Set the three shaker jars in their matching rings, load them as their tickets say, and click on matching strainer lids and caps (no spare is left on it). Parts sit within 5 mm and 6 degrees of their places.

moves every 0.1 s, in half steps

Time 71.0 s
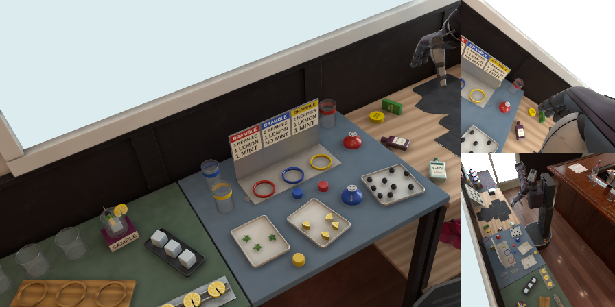C540 R590635458500600500475500597081t513490603i518589604m503590605r489590602l476588586e663579447

hold
B500503502
B500510506
B500520513
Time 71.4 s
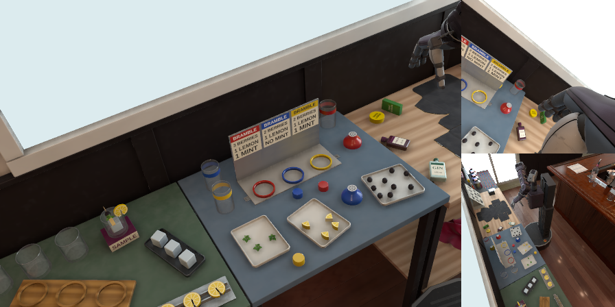C540 R588635457500600500474500597081t513490603i518589604m503590605r489590602l476588586e661579447

B500529520
B500539526
B500547531
B500554536
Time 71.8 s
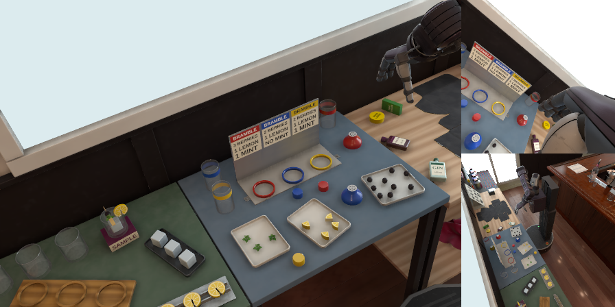C540 R566635446500600500466500594081t513490603i518589604m503590605r489590602l476588586e642579443

B499559540
B499565543
B499568545
B499570547
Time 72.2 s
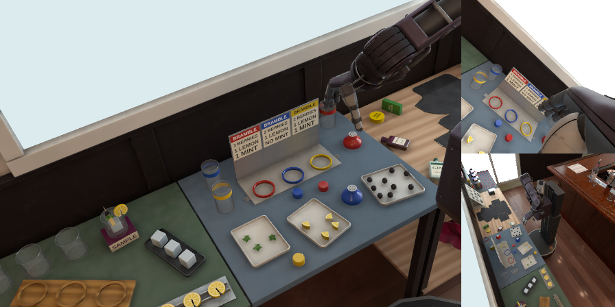C540 R534635427500600500454500589081t513490603i518589604m503590605r489590602l476588586e611579434

B499569547
B499567545
B499565544
B499562541
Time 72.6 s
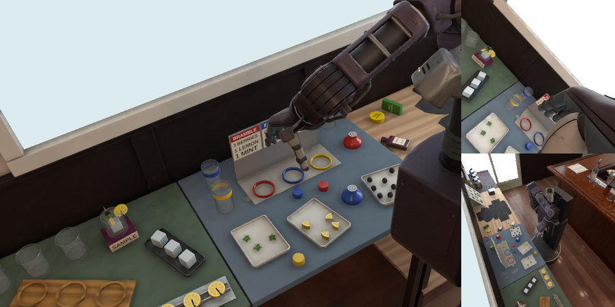C540 R508635405500600500444500583081t513490603i518589604m503590605r489590602l476588586e580579420

B499556537
B499550533
B500541528
B500532522
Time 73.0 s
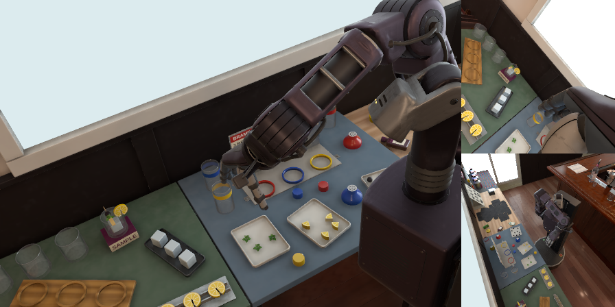C540 R485635382500600500435500576081t513490603i518589604m503590605r489590602l476588586e557579406

B500523516
B500513509
hold
hold
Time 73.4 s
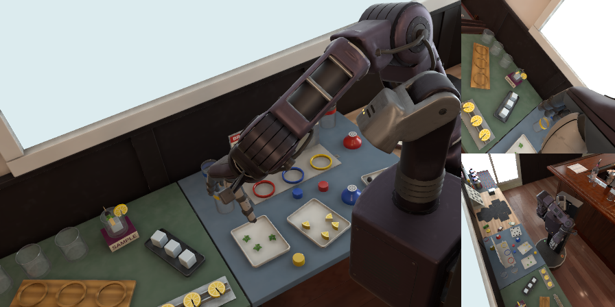C540 R482635377500600500434500575081t513490603i518589604m503590605r489590602l476588586e551579402

hold
hold
hold
hold
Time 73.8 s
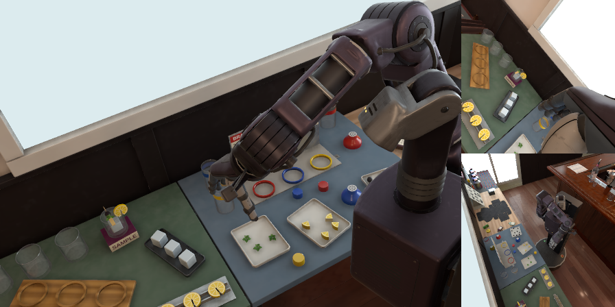C540 R482635378500600500434500575081t513490603i518589604m503590605r489590602l476588586e551579402

Rr500496501
Ri501500500m501500500r500476499l501487505
Ri502500500r501449481l504461502
Rm502500500r502451459l506447481
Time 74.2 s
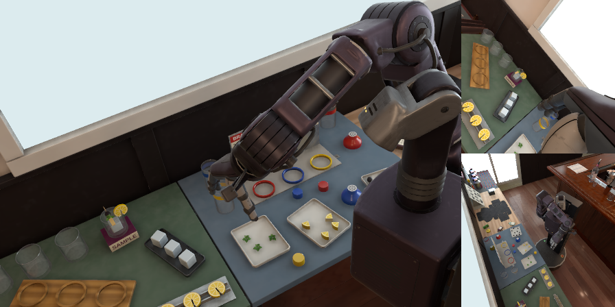C540 R482635378500600500434500575081t513490603i519589604m504590605r488549593l478560591e551579402

Rr503472456l505461461
Rr502493472l503484465
Rr500500490l501499483
Rl500501494
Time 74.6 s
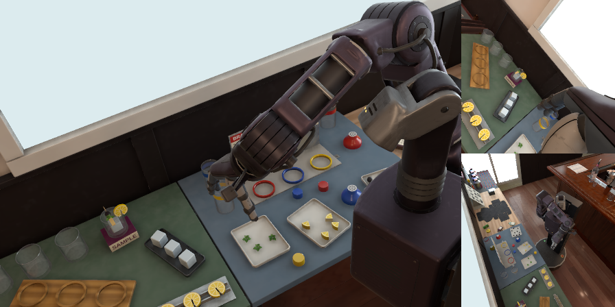C540 R482635378500600500434500575081t513489603i520589604m505590605r492534556l482532553e551579402

R498500508t500505501i500493501m500495500r500500499
R492502529e492506533
R485504555t500506501m500495500e487512555
R479508581m500499500
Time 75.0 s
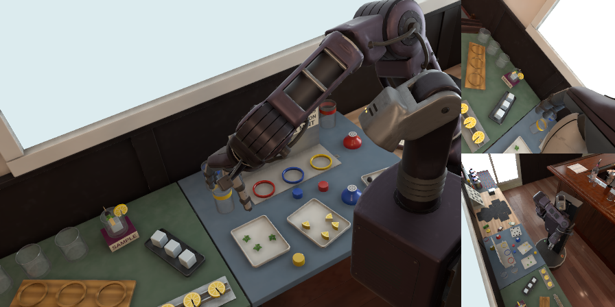C540 R480636386500600500434500575075t513495604i520582605m505584605r492534556l482533550e550580408

R474512600t500511502i500495501m500495501r500500499l500500499
R472518606t500502500i500499500m500499500r500501500
R473524608500502500500t500509501i500496501m500495500r500500499e501514556
R473528608t500496499i500502499m500500499r500500501e503516550
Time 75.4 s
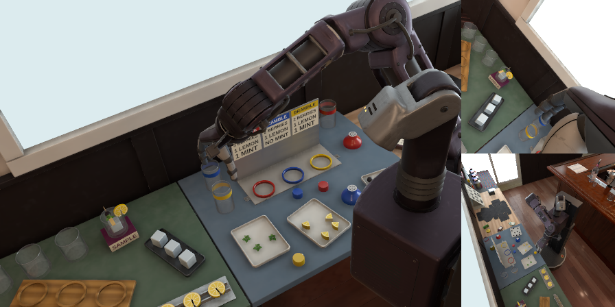C540 R475640408500600499434501575065t513502605i520579606m505581605r492534555l482533550e550584421

R474530606502502500500l501500500
R474534604502502500500m500501500
R472538604
R472542602500502502500
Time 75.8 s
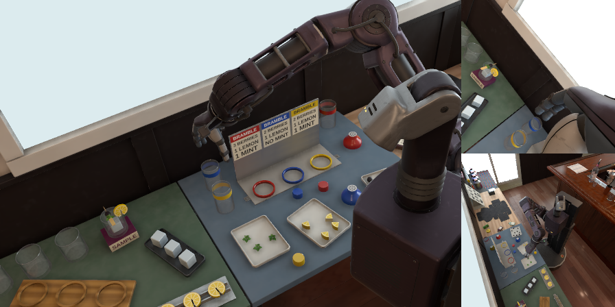C540 R470647431501600500435501576071t513497605i520581605m505582605r492534556l483533550e549590433

R474544600
R476546600502504500500
R476550596e485552551
R474554594e485564557
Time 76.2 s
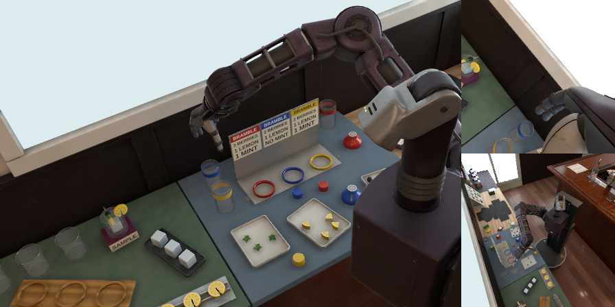C540 R465658452501600500436501577071t513497605i520581605m505581605r492534556l483533550e546600444

R476558594500502502500
R477560590e485566543
R477564586e482574541
R477568584502502502500
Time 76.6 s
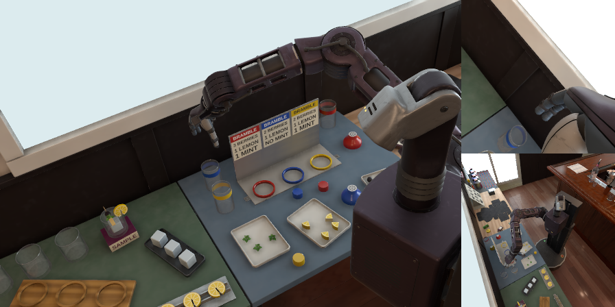C540 R460671471500600499437501578071t513497605i520581605m505581605r492534556l483533550e543614455

R479574581
R479578575502502500500
R480584569
R482588559
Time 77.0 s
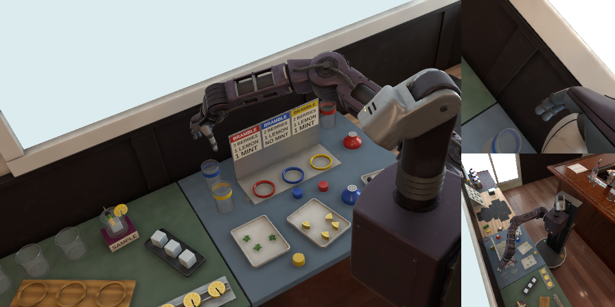C540 R456689488501600500438501578071t513497605i520581605m505581605r492534556l483533550e537630458

R485592551500502502500
R488596539
R489590525
R493572510
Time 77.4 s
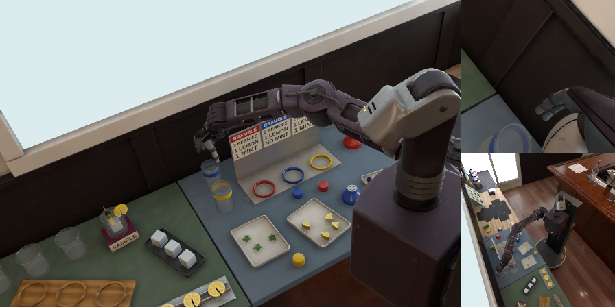C540 R455706495501600499438501579071t513497605i520581605m505581605r492534556l483533550e532646457

R496548502
R498524498
hold
R500498498
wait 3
R502496498
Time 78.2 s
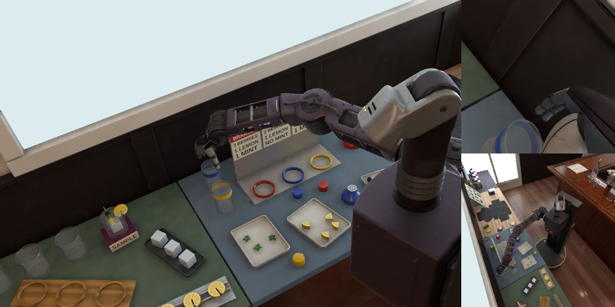C540 R454713496500600500438500579071t513497605i520581605m505581605r492534556l483533550e530651456

hold
hold
R500498496
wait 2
R498514498
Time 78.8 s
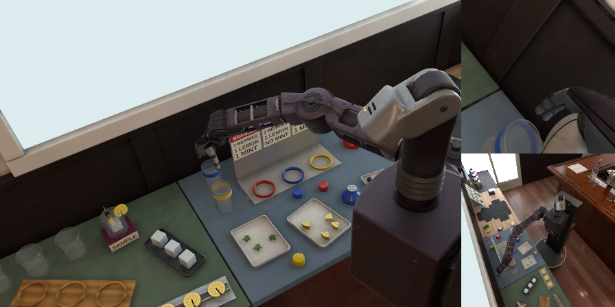C540 R454712496500600500439500579071t513497605i520581605m505581605r492534556l483533550e531651456

R496532498
R496540498
R498530498
R500516498
